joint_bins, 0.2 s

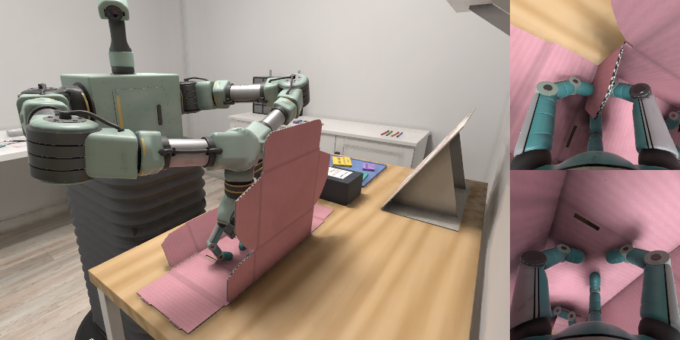R joints 89 20 -97 90 -122 99 39, 516 -62 2, 1 0 -100, -100 -1 -1, 35, tips 0 -26 133, 22 13 133, -23 13 133. L joints 97 27 -118 119 -162 87 49, 545 112 14, 62 2 -78, 67 -53 52, 1, tips 0 8 132, 12 -4 133, -4 -1 133. Torso joints 261. Base. Camera 879 -479 396, -58 74 -33, 79 62 1

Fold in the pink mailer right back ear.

138 146 138 144 136 132 130 102 128 125 128 132 131 128 124 130 128 128 128 128 129 127 129 129 0 128 128 128 128 128 128 128 128 128 128 128 128 128
